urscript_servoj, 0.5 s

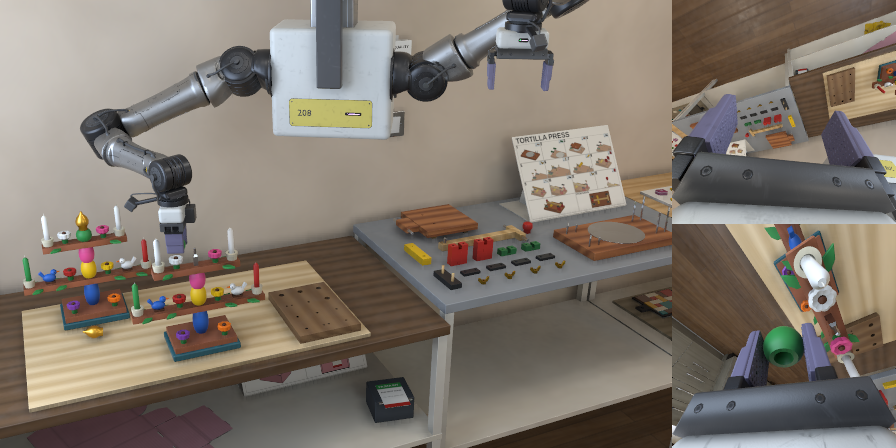R joints 36 64 -54 123 65 -89 -48, 387 -322 322, 0 0 -100, -99 -16 0, 38. L joints -9 124 23 106 126 -91 26, 406 414 719, 0 0 -100, 0 -100 0, 94. Torso joints 615. Base. Camera 1925 229 1037, -92 -11 -39, -12 99 0
servoj([0.6252, 1.1181, -0.9418, 2.1442, 1.1312, -1.5573, -0.8314]) # right
rq_move(151) # right
servoj([-0.1552, 2.1720, 0.4056, 1.8537, 2.1974, -1.5868, 0.4616]) # left
rq_move(0) # left
set_torso([0.615])
set_base([0.000, 0.000, 0.0000])

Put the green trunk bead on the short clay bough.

servoj([0.5263, 1.1823, -0.9703, 2.3280, 1.0531, -1.5218, -0.6906]) # right
rq_move(166) # right
